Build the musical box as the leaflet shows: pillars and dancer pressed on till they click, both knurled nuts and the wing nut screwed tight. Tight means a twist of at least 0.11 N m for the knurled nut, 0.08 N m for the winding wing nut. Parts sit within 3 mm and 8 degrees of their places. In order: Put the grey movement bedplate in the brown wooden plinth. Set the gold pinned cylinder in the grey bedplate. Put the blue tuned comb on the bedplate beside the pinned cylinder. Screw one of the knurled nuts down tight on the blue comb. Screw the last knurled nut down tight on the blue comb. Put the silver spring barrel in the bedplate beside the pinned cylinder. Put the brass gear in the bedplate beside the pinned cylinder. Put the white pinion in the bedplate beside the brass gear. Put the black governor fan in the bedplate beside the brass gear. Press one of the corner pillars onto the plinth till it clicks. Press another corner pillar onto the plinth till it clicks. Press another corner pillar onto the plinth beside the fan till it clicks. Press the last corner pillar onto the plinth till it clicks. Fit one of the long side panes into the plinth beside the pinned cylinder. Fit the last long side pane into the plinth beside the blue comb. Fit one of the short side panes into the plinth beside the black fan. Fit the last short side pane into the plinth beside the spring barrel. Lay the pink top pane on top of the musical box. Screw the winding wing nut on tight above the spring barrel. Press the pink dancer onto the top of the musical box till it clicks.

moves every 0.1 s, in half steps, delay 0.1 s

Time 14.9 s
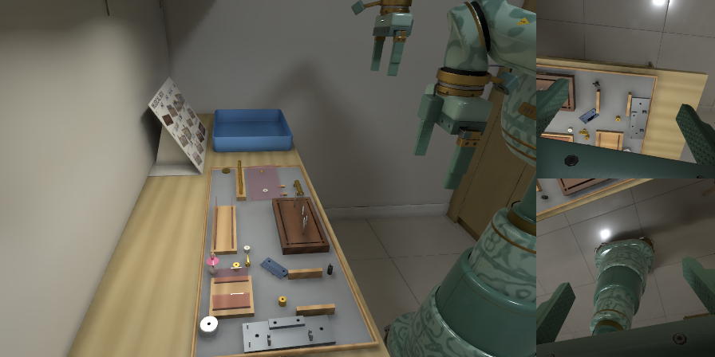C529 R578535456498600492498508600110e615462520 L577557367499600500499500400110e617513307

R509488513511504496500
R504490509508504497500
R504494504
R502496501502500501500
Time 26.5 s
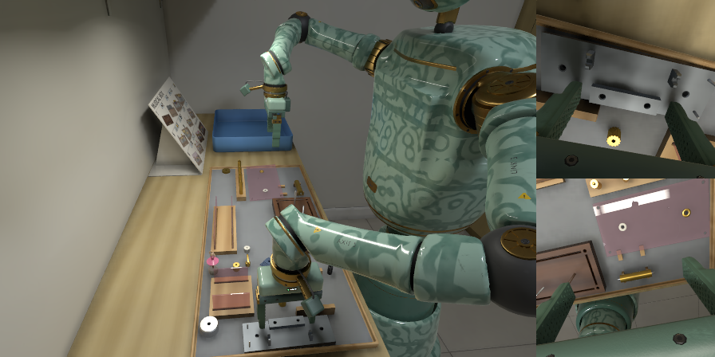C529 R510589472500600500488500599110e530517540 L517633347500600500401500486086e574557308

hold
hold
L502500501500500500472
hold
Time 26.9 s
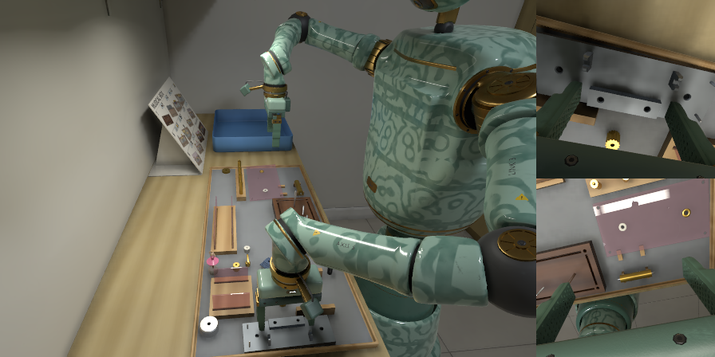C529 R510589473500600500488500599110e530517540 L517634347500600500401500486086e574557308

hold
L500498500
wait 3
L500480500
L500458500
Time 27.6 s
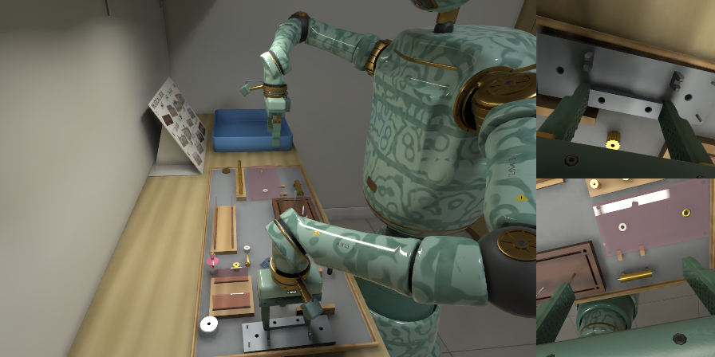C529 R510589473500600500488500599110e530517540 L517634347500600500401500486070e574557309

L500432500
L501410503
L501402512500508500500
L503408526500520500500
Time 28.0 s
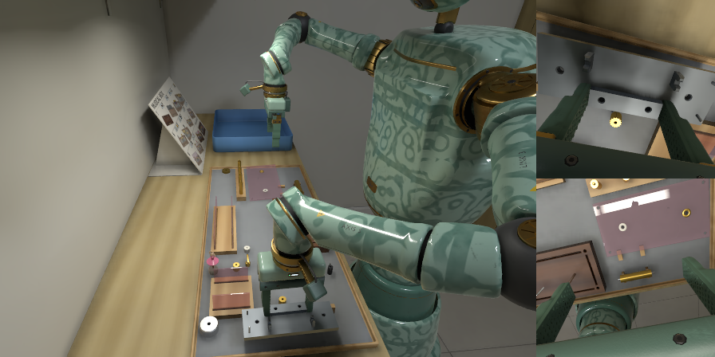C529 R510589472500600500488500599110e530517540 L517621347500600500401500486070e575552306

L507438557500538500500
L513470587500554500500
L514488603500566500500
L515494604502570501500
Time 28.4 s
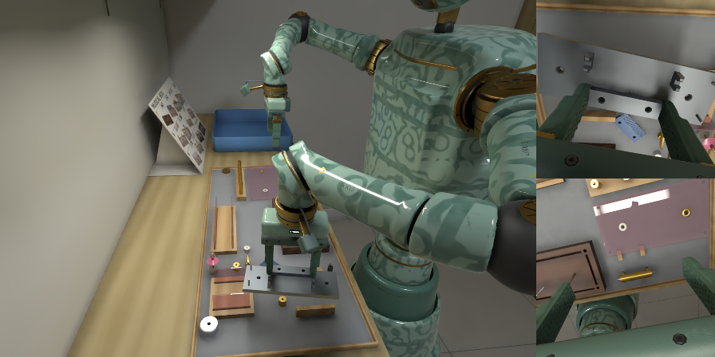C529 R510589472500600500488500599110e530517540 L519608358500600500401500513070e570548308

L516496602502574501500
L516496602502578501500
L515496604500578500500
L515496604501576498500
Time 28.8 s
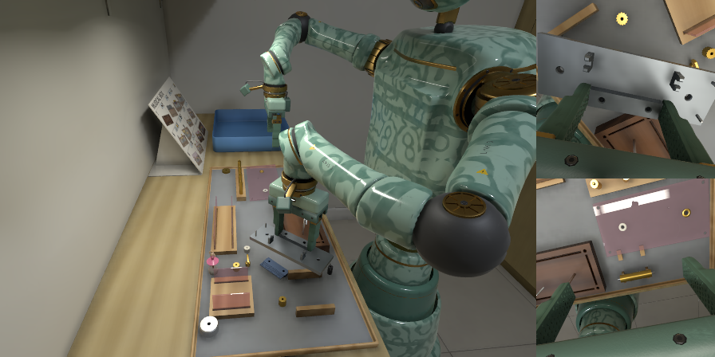C529 R510589472500600500488500599110e530517540 L522608380500600500423499564070e558552318

L515496599503570499500
L515498595502562501500
L514500583501550503500
L512504566502536501500
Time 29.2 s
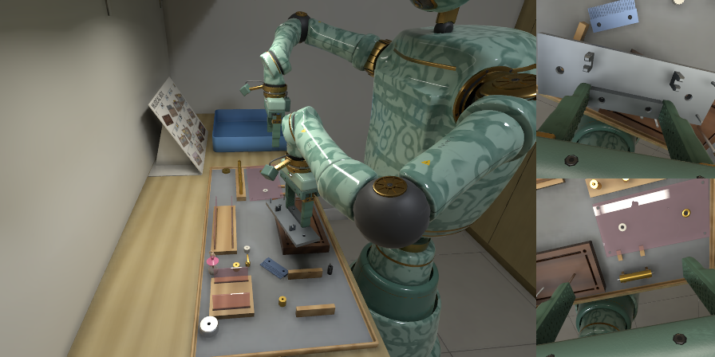C529 R510589473500600500488500599110e530517540 L525608402501600500467500594070e545556333

L508512542502524501500
L505516522502514501500
L503510508500506500500
hold
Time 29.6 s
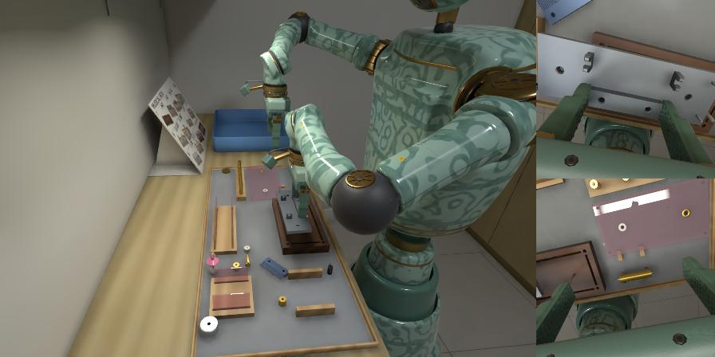C529 R510589473500600500488500599110e530517540 L527611413500600501487499599070e541559342

hold
L509498518
L517498538
L522498551501502503500
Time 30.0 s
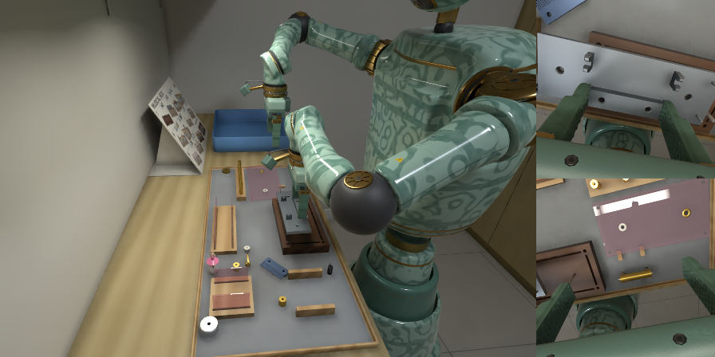C529 R510589472500600500488500599110e530517540 L527612414501600501488500599070e541560343

L524498555
L522498546
L515498532500500500500
L507498517
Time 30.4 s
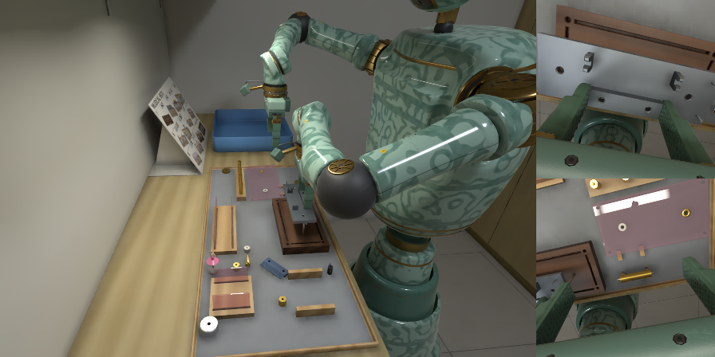C529 R510589473500600500488500599110e530517540 L532612425500600501489499599070e537560353

hold
hold
hold
L502498501
L502504501
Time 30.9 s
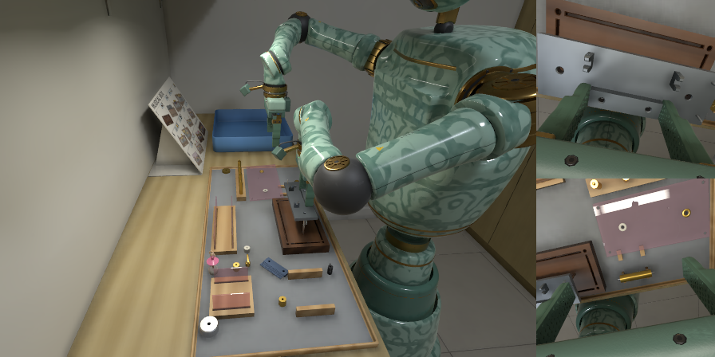C529 R510589473500600500488500599110e530517540 L533612427500600501489499599070e536560355

L500508500
L501508498
L501506498
L500510500
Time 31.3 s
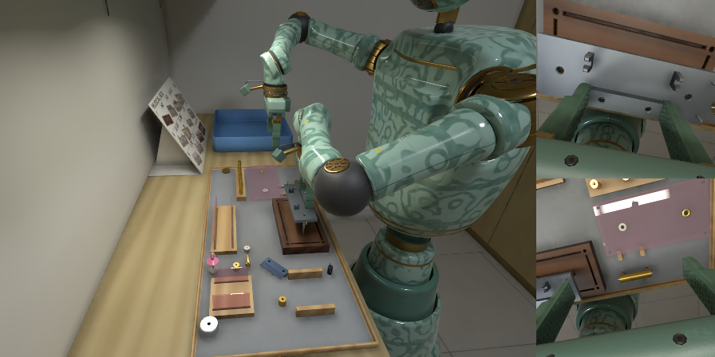C529 R510589473500600500488500599110e530517540 L533614427500600500488500599070e537561355

L500514500
L501496498497500501500
hold
hold
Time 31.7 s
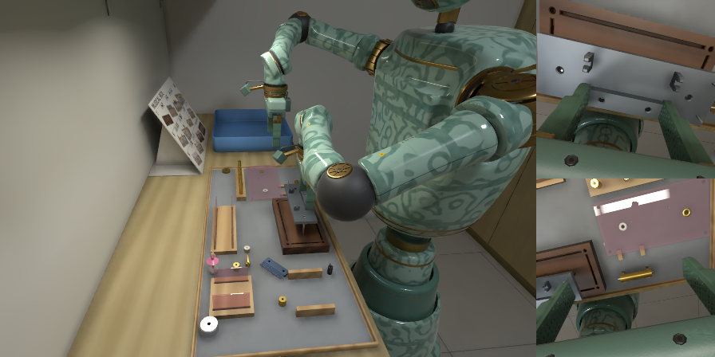C529 R510589472500600500488500599110e530517540 L533615427499600501488499599070e537562355

hold
hold
hold
L500498500500500500500
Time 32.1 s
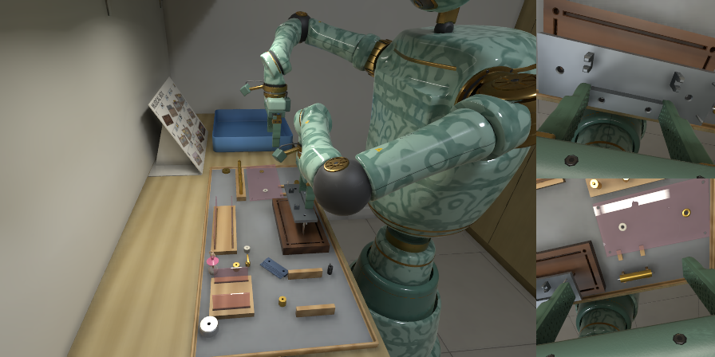C529 R510589472500600500488500599110e530517540 L533614427500600500488500599070e536561355

hold
L500500500
L500502500
L502508501
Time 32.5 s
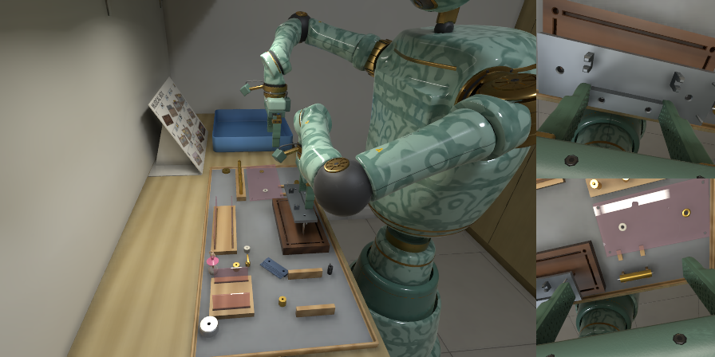C529 R510589473500600500488500599110e530517540 L533614427500600500488500599070e537561355

L503512499
L500496500500500500500
hold
hold
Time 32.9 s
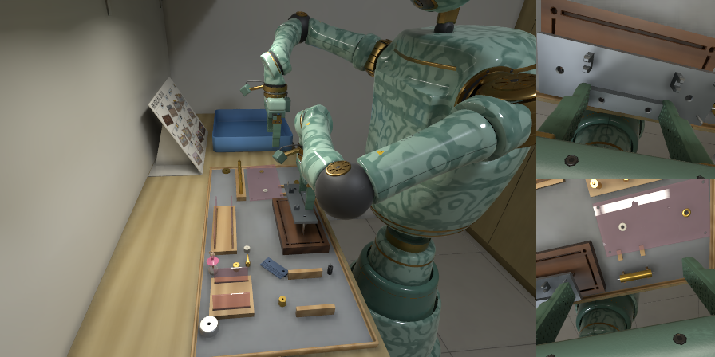C529 R510589473500600500488500599110e530517540 L533614427499600501488499599070e537562354

hold
hold
L500494500
L500490500
L502490501497502496500
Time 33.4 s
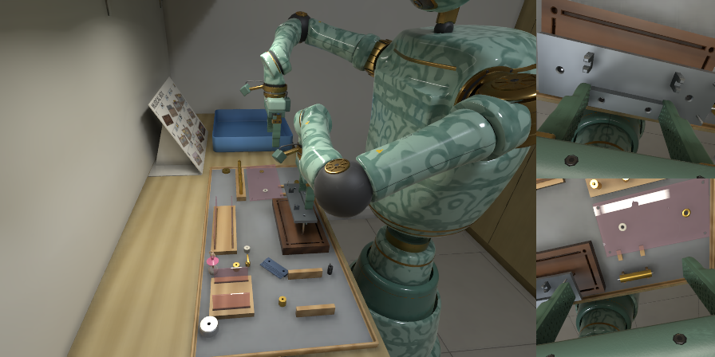C529 R510589473500600500488500599110e530517540 L533614427500600501488499599070e537561355

L504492502495504493500
L504496502496502494500
hold
hold
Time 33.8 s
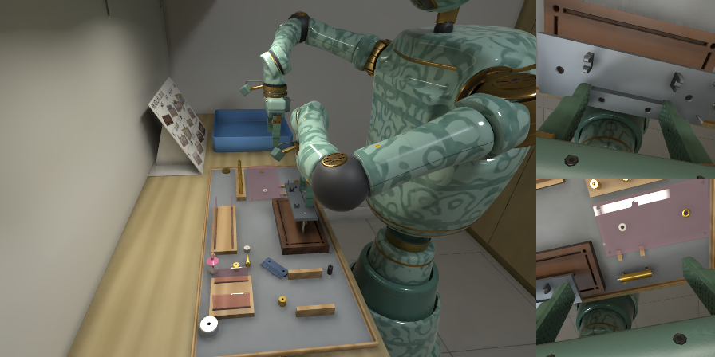C529 R510589473500600500488500599110e530517540 L533613428504600498489502599070e536560356

hold
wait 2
L500498500
L500502500
L502504501
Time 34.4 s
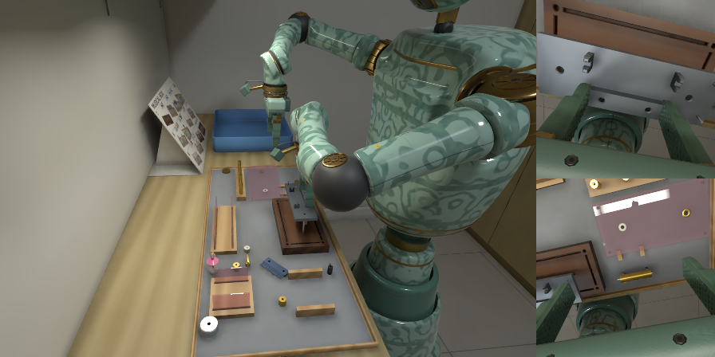C529 R510589473500600500488500599110e530517540 L533614427504600499489502599070e536560356

L502502501
L500502500
L500504500
L502508501
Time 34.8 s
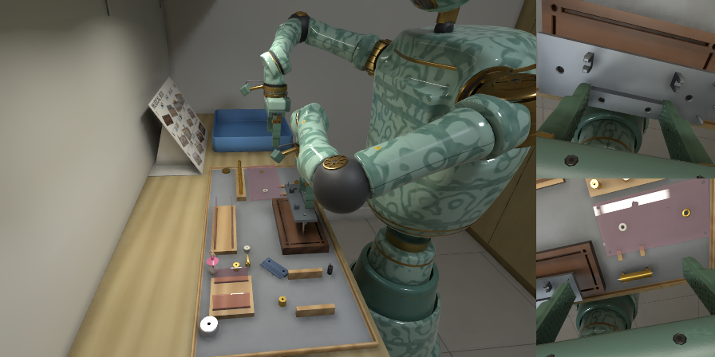C529 R510589472500600500488500599110e530517540 L533615427503600499489501599070e536561356

L502508501
L502508501
L500508500
L500508500
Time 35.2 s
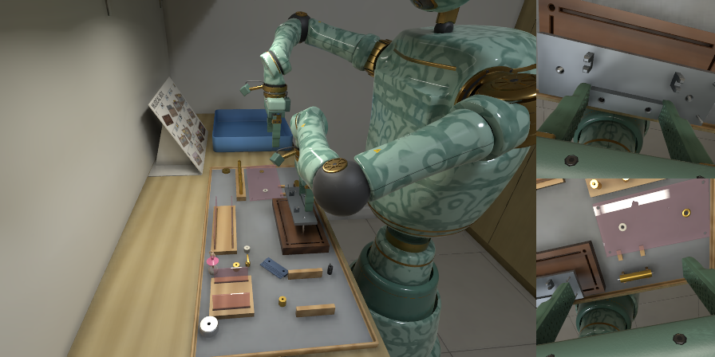C529 R510589473500600500488500599110e530517540 L533617427504600498489502599070e537562357

L500508500
L502508501
L502508501
L502508501
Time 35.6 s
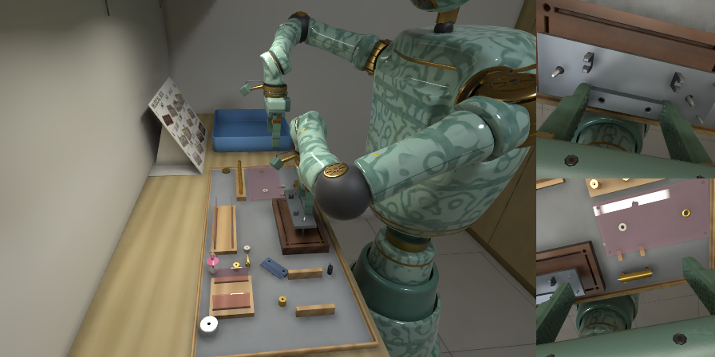C529 R510589473500600500488500599110e530517540 L533620427504600499489502599070e537564357

L502508501
L500508500
L500508500
L502508501
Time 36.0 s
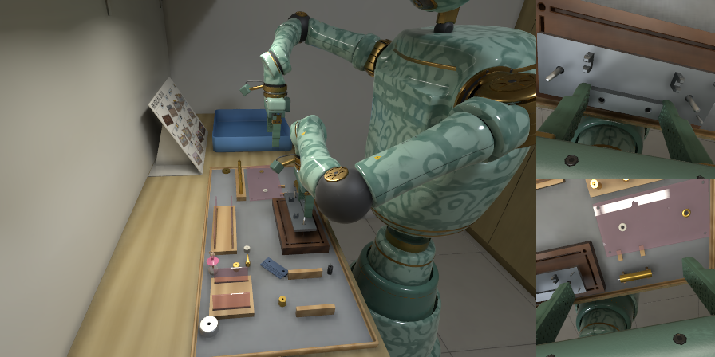C529 R510589473500600500488500599110e530517540 L533622427504600499489502599070e538566357

L502508501
L502508501
L500508500
L500508500
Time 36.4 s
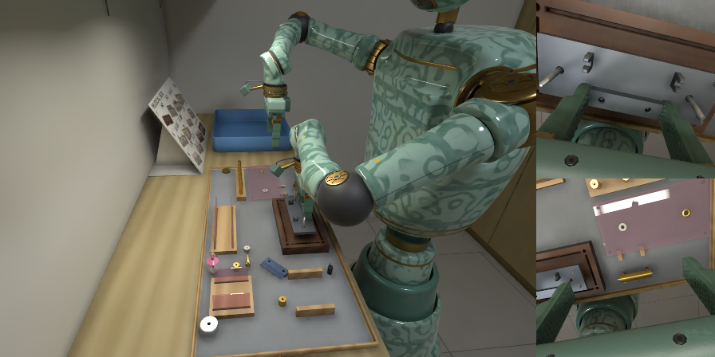C529 R510589473500600500488500599110e530517540 L533625427504600499489502599070e539568357

L502508501
L502508501
L502508501
L500508500
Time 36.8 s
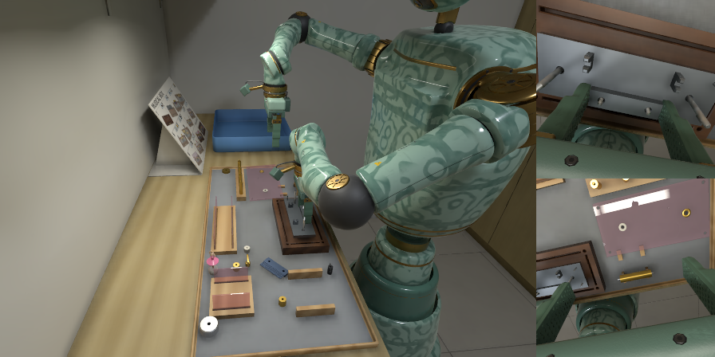C529 R510589473500600500488500599110e530517540 L533627427504600499489502599070e540569357

L500506500
hold
hold
L502502501500500500510
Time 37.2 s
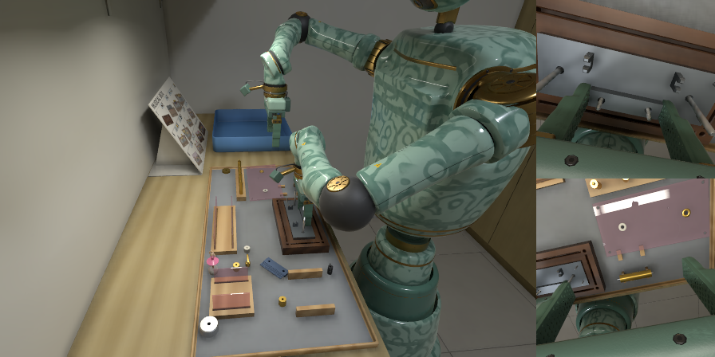C529 R510589473500600500488500599110e530517540 L533629427504600498489502599070e540570357

hold
L502502501
hold
hold
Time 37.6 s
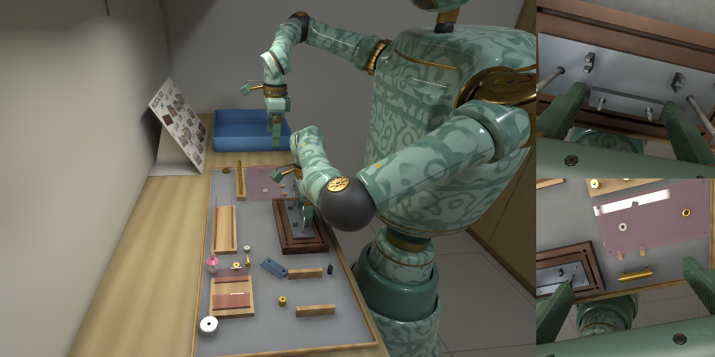C529 R510589472500600500488500599110e530517540 L533629427503600498489502599079e540570357

hold
L502482501
L500458500
L498430495500496500500
L500416482500490500500
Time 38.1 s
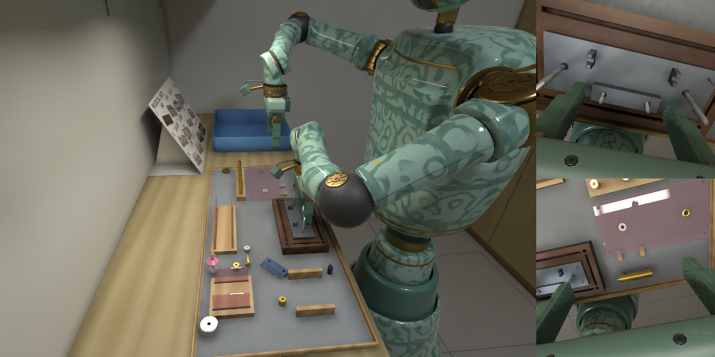C529 R510589473500600500488500599110e530517540 L533624427503600498489502599080e539567357

L496434449498474499500
R503502499500498500460 L494462414498458499500
R511514501500488500460 L492482395497448501500e536476402
R521528502500474500460 L493490389497442501500
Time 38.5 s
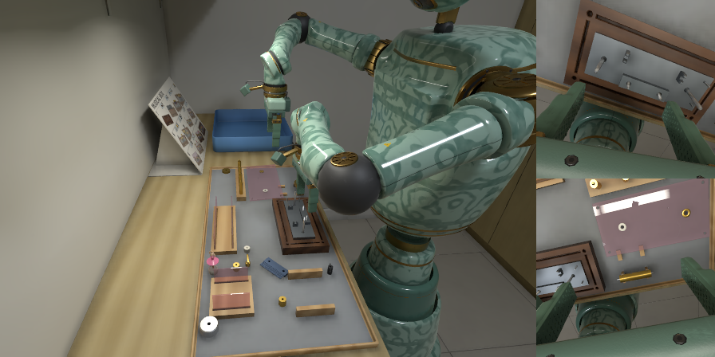C529 R510590473500600500487500599092e530517540 L532611417503600499471502596080e538555346

R531546504500454500464 L493496389497438501500
R539558506500436500500 L492496391497434501500
R541562507500424500500 L493496389499430502500
R541560507500420500500 L492496386499430502500
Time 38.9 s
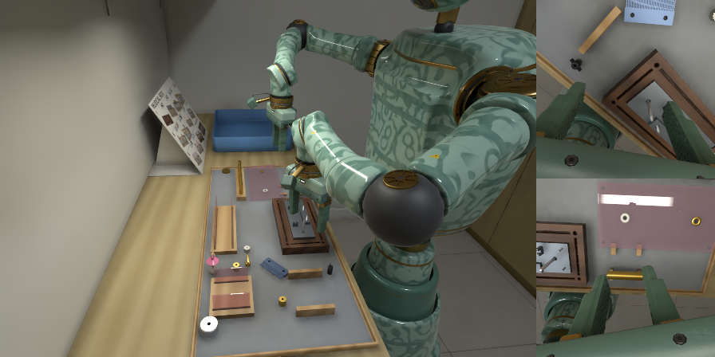C529 R516599474500600500456500590034e530524542 L530609394502600499432502573080e550551325

R539558506500420500500 L493496389497432501500
R539558506499420502500 L492496391497434501500
R539558506499422502500 L491496393497438501500
R539560506500422500500 L493496394499444502500
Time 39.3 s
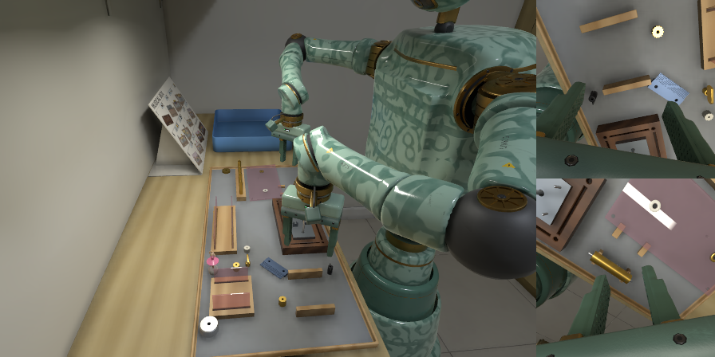C529 R525612475500600500413500549034e531535544 L528608370501600500404501530080e567546310

R535560506500430500500 L494496408500456500500
R529556505500444500500 L495496424500466500500
R519542503500462500500 L495496446498478499500
R511530501500476500500 L496498462497486501500
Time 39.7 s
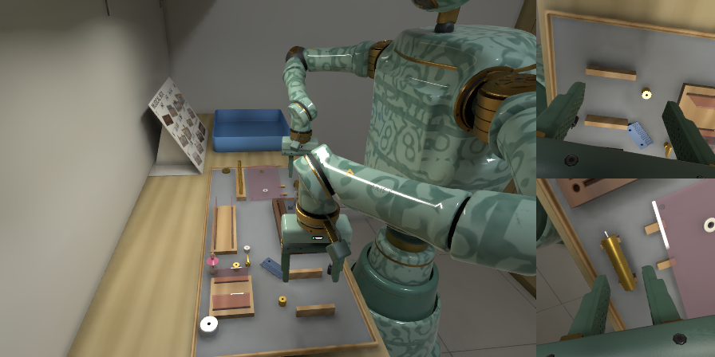C529 R532625476500600500400500499034e532544544 L527608350500600501400500495080e581543302

R504516502 L498500481
R500504500499498502500 L501500494
L501498498500500500500
R502498501500500500500
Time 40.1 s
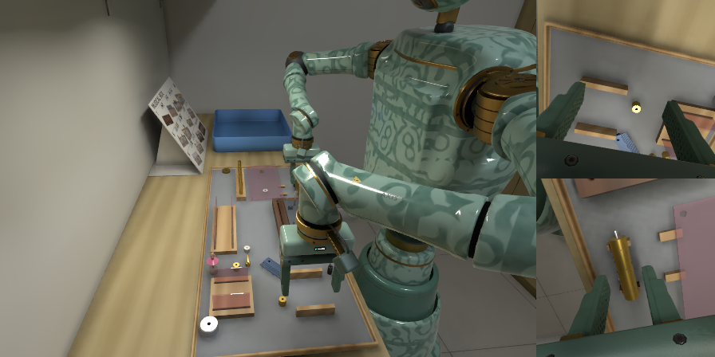C529 R533629476500600500401500488034e532547543 L526608345500600500401500488080e583542301

R502502501
R500514500
R501526498
R501528498
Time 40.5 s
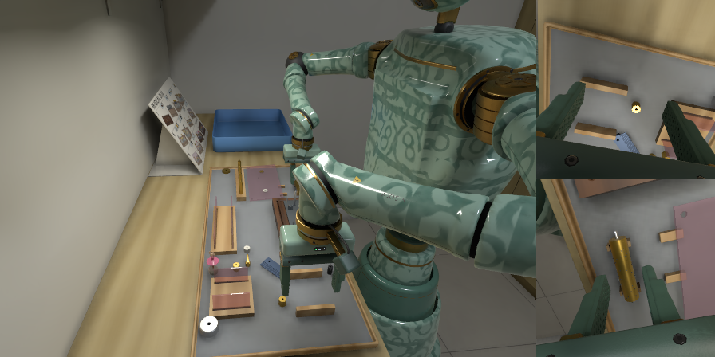C529 R533631476500600500401500488034e532548543 L526607344500600500401500488080e584542301

R501522498
R500512500
hold
R502500501500502500500
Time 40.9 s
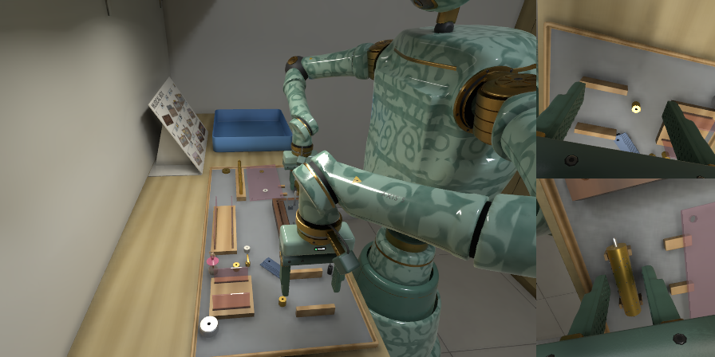C529 R533636476500600500401500488034e532551542 L526607344500600500401500488080e584542301

R502498501500502500474
hold
hold
hold
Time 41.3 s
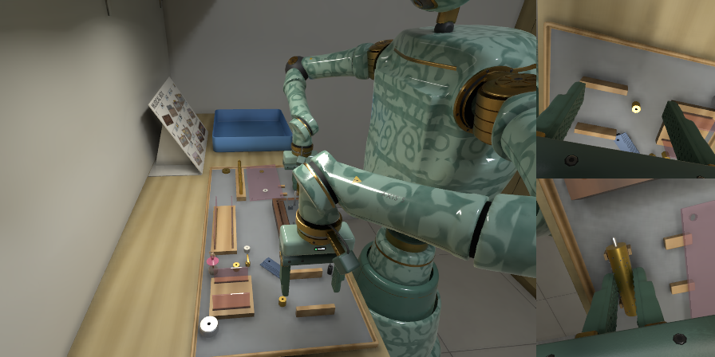C529 R533636476500600500401500489017e532551542 L526607344500600500401500488080e584542301

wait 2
R500480500
R500458500
R500432500
R501414498
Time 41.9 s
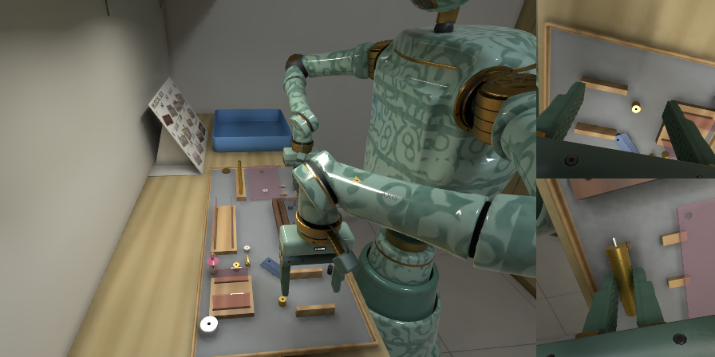C529 R533631476500600500401500489017e532548543 L526607344500600500401500488080e584542301

R498408486
R495414469
R490444439 L500500500
R485474410
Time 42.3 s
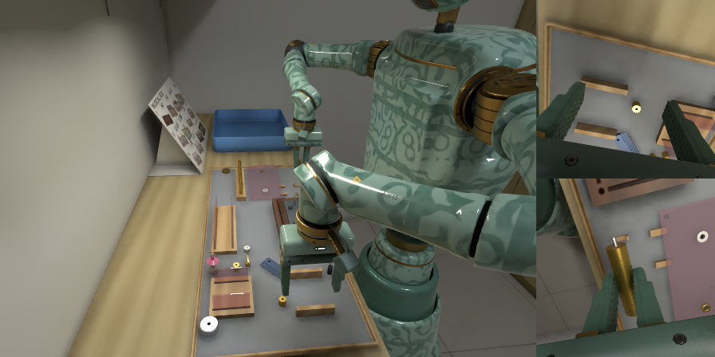C529 R533613473500600500401500489017e530537542 L526607345500600500401500488080e584542301

R483492395500498500500
R482496393
R481500394
R482502397
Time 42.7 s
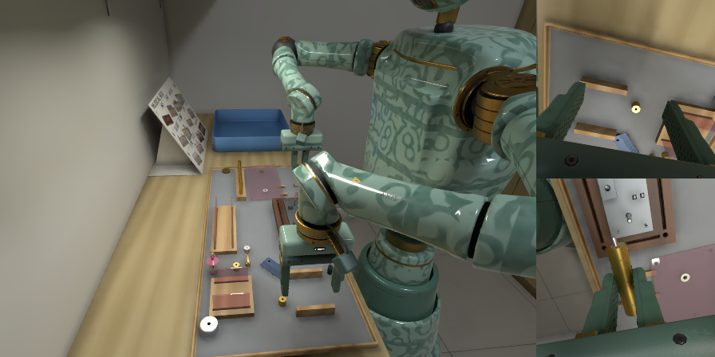C529 R529609452500600501401500488017e518534520 L526608344500600500401500488080e583542301

R483510400
R486520408
R492540440
R495554473
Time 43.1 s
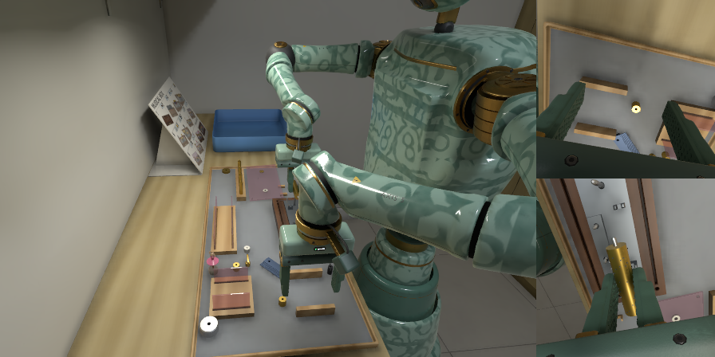C529 R526612431500600501401500488017e514536499 L526608344500600500401500488080e583542302

R497550492
R500536500
R502520501
hold
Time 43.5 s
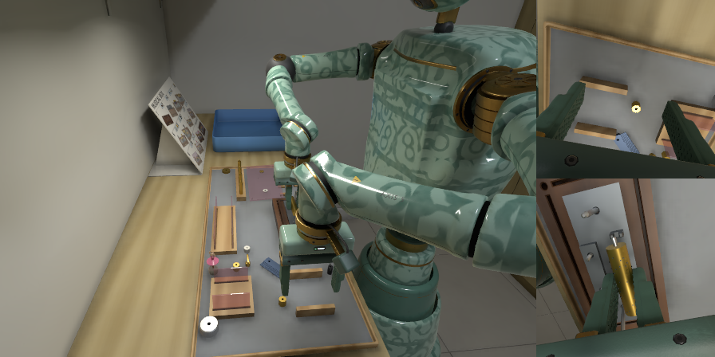C529 R525622427500600500401500488017e515544495 L526607345500600500401500488080e583542301

R499500502
hold
hold
R500500500500502500500
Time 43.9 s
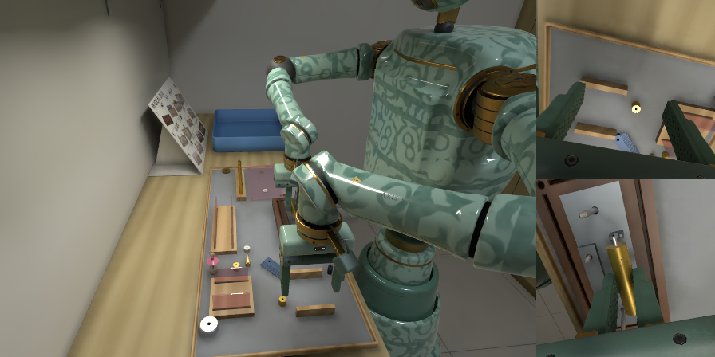C529 R525623427500600500401500488017e515545495 L526607345500600500401500488080e583542301

R500502500500504500500
R499506502
R501508503
R502508501
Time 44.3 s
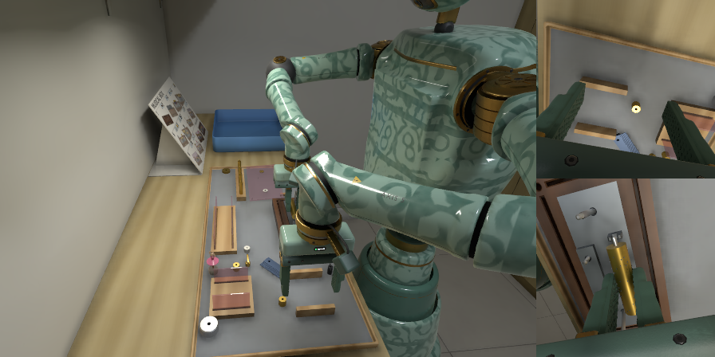C529 R525623427500600500401500490017e515545495 L526608344500600500401500488080e583542301

R500508500
R500508500
R500508500
R500508500
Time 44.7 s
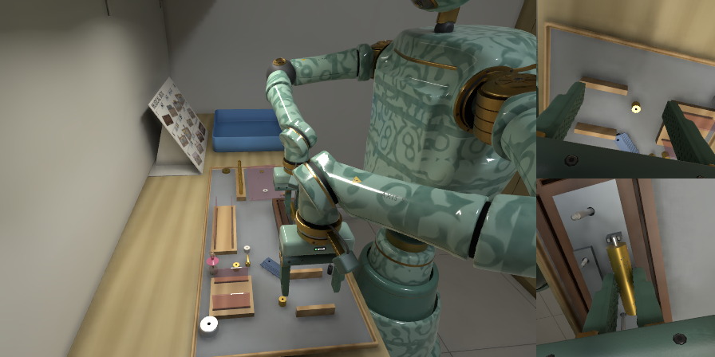C529 R525625428500600500401500490017e515547495 L526608344500600500401500488080e583542301

R502508501
R502510501
R500510500
hold
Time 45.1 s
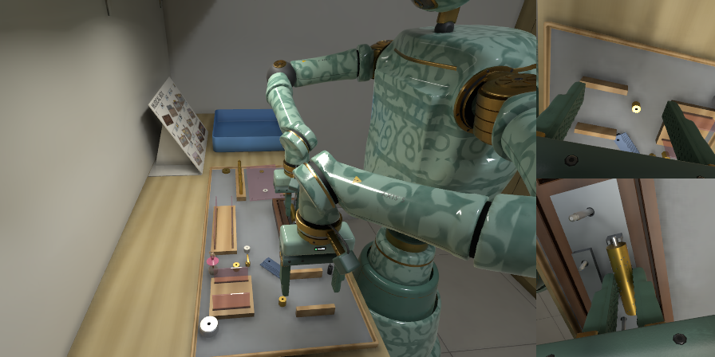C529 R525627428500600500401500490017e516548495 L526607345500600500401500488080e583542301

R500500500
hold
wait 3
R500500500500500500510
hold
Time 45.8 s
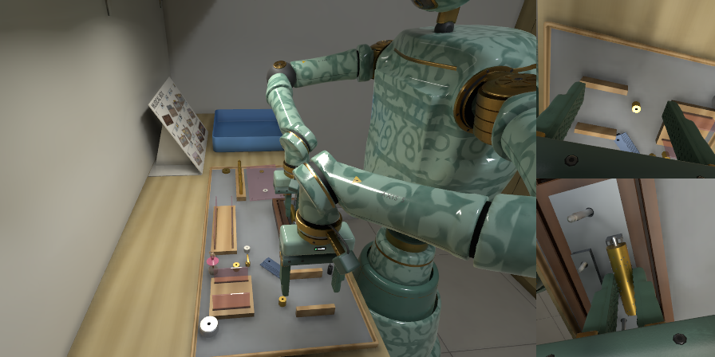C529 R525628428500600500401500490017e516548495 L526607345500600500401500488080e583542301

hold
hold
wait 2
R502480501
R501456503
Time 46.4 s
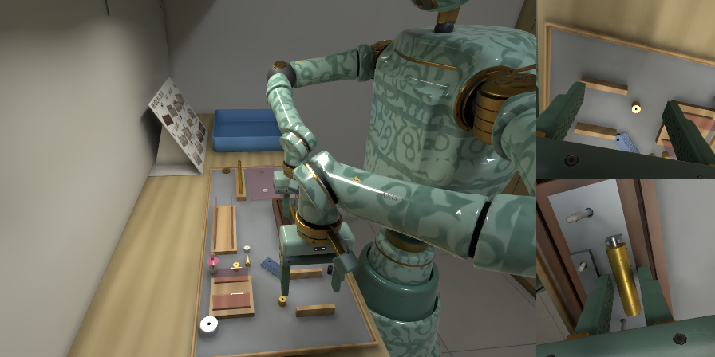C529 R525628428500600500401500490027e516548495 L526607345500600500401500488080e583542301

R498430508
R495418520
R489436553
R482464585 L500500504500502500496
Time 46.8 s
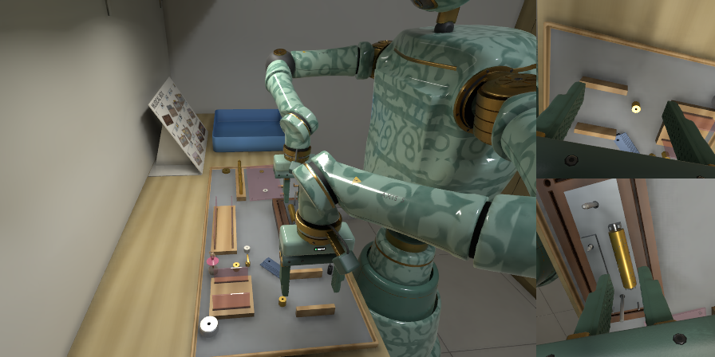C529 R524615429500600500401500490027e514539498 L526608344500600500401500488080e583542301

R478484603 L493506519500506500500
R476492606 L487514536500514500500
R476496606 L478524558500530500500
R477496609 L470532574500542500500
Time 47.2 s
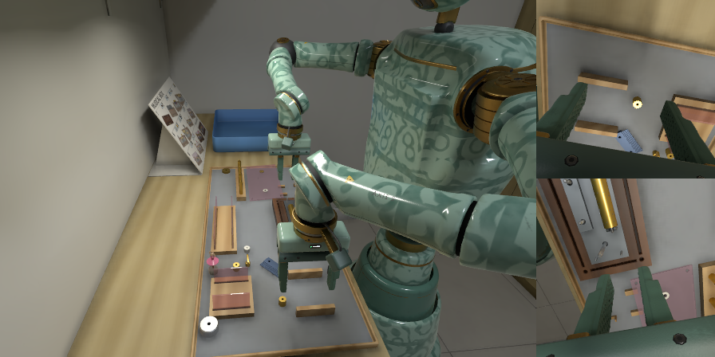C529 R520609450500600499401500490027e518534519 L525609348500600500400500494076e580544303

R477496609 L466536586500552500500
R477498609 L464538594499560502500
R477498609 L464538594501562503500
R478496607 L465536588502556501500
